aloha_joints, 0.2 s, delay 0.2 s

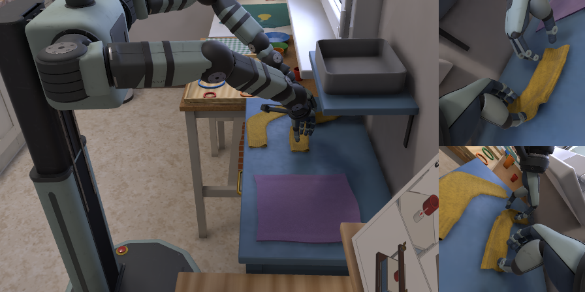R joints 89 -14 29 45 1 -19 -54, 590 105 823, 1 -1 -100, 49 87 -1, 30, tips 13 18 104, 17 60 105, 3 61 105, -11 61 102. L joints 95 35 36 76 2 1 -65, 610 232 815, 6 -3 -100, -90 44 -7, 30, tips 12 -18 104, 18 -60 106, 4 -60 106, -11 -61 102. Torso joints 765. Base. Camera 408 -991 1537, -5 83 -56, 100 2 -6
[1.658, 0.610, 0.630, 1.329, 0.037, 0.024, -1.142, 0.37, 0.012, -0.018, 0.104, 0.018, -0.060, 0.106, 0.004, -0.060, 0.106, -0.011, -0.061, 0.102, 1.562, -0.248, 0.503, 0.792, 0.016, -0.336, -0.941, 0.37, 0.013, 0.018, 0.104, 0.017, 0.060, 0.105, 0.003, 0.061, 0.105, -0.011, 0.061, 0.102, 0.765, 0.000, 0.000, 0.000]

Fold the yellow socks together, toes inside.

[1.647, 0.596, 0.634, 1.303, 0.036, 0.017, -1.137, 0.37, 0.013, -0.018, 0.104, 0.018, -0.060, 0.106, 0.003, -0.061, 0.106, -0.011, -0.062, 0.102, 1.540, -0.256, 0.497, 0.745, 0.014, -0.357, -0.944, 0.37, 0.013, 0.018, 0.104, 0.017, 0.060, 0.105, 0.003, 0.061, 0.105, -0.011, 0.061, 0.102, 0.765, 0.000, 0.000, 0.000]
